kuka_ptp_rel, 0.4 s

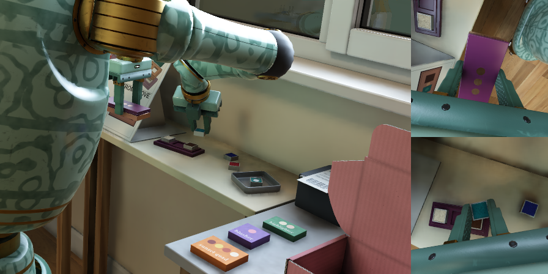R joints 92 20 -103 90 -150 66 47, 609 -29 68, 51 19 -84, 36 -93 1, 26. L joints 74 26 -69 108 115 -131 33, 462 91 116, 1 0 -100, -100 -1 -1, 49. Torso joints 235. Base. Camera -559 -860 513, 78 54 -31, 59 -80 9

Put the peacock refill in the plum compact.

R: PTP_REL {A1 2.17, A2 1.52, A3 -1.84, A4 -4.75, A5 29.09, A6 -17.75, A7 -39.15}
R: GRIP(13.6)
L: PTP_REL {A1 0.08, A2 0.03, A3 -0.02, A4 0.08, A5 0.08, A6 -0.02, A7 0.08}
L: GRIP(39.2)
